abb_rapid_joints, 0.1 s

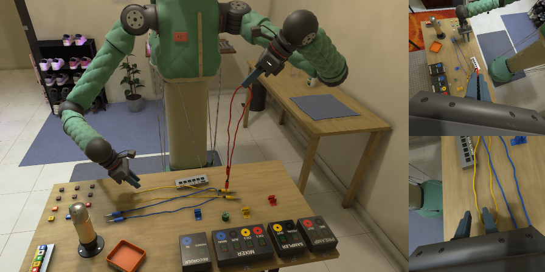R joints 15 43 -22 107 -106 89 -65, 657 -285 60, -5 51 -86, 100 10 0, 26. L joints 70 37 -48 101 -70 100 -52, 738 100 490, -28 -52 -80, -89 47 0, 3. Torso joints 776. Base. Camera 1482 -157 817, -82 14 -56, 17 99 1
T_ROB_R: MoveAbsJ [15.1,42.7,-21.8,107.2,-105.9,88.6,-64.9], vmax, fine, tool0;
T_ROB_R: g_MoveTo 26.0;
T_ROB_L: MoveAbsJ [69.5,36.5,-48.3,100.6,-70.5,100.4,-51.6], vmax, fine, tool0;
T_ROB_L: g_MoveTo 2.8;
Set_torso [775.8];
Set_base [0.0,0.0,0.0];

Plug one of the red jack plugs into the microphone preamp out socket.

T_ROB_R: MoveAbsJ [13.7,41.4,-19.5,110.6,-106.7,86.5,-56.6], vmax, fine, tool0;
T_ROB_R: g_MoveTo 29.1;
T_ROB_L: MoveAbsJ [72.3,35.6,-47.9,99.7,-68.4,101.2,-49.8], vmax, fine, tool0;
T_ROB_L: g_MoveTo 0.3;
Set_torso [776.7];
Set_base [0.2,0.0,0.0];
